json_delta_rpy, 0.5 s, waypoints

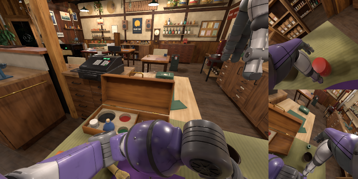R 419 -24 429, 0 0 -100, 100 0 0, 96, tips 15 -12 123, 21 106 124, 4 106 125, -13 107 122. L 356 -112 99, 0 0 -100, -24 97 0, 88, tips 15 5 125, 23 -99 126, 6 -98 125, -10 -40 66. Base. Head 29 28. Camera 187 44 466, 78 43 -46, 48 -88 0

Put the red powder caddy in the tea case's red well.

{"right": {"position": {"x": -0.3, "y": -0.1, "z": 0.2}}, "left": {"position": {"x": -2.1, "y": -2.2, "z": -44.8}, "grip": 0.77, "thumb": {"thumb_x": 0.1, "thumb_y": -5.3, "thumb_z": 0.0}, "index": {"index_x": 0.0, "index_y": 6.5, "index_z": -0.1}, "middle": {"middle_x": -0.1, "middle_y": 10.2, "middle_z": 0.0}, "ring": {"ring_x": 0.0, "ring_y": 0.0, "ring_z": 0.1}}}
